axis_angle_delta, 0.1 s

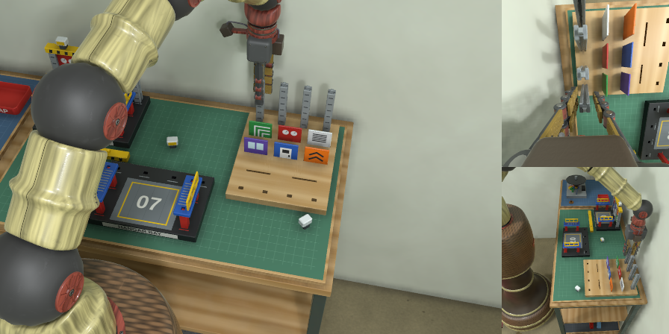R 762 -197 128, -1 -1 -100, -100 5 1, 31. Base. Camera -283 -338 1094, 64 10 -76, 16 -99 1

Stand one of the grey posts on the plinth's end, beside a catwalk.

position: 0.0 0.0 0.0; gripper: 0.8
base: 0.0 0.0 0.0
